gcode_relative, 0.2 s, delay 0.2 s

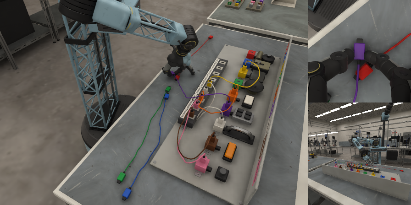R 443 -182 25, -20 31 -93, 85 53 -1, 14, tips 0 -21 175, 30 102 174, 0 17 177, -30 107 171. Base. Camera 528 -1200 773, -13 71 -69, 98 18 0

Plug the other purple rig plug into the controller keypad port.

G91 G1 X4.3 Y2.5 Z45.4 A1.2 B-1.0 C-4.0 S0.0
M100 (thumb) 0.0 -5.4 2.7
M100 (index) 0.0 -1.7 0.6
M100 (middle) 0.0 8.0 4.0
M100 (ring) 0.0 0.1 -0.2
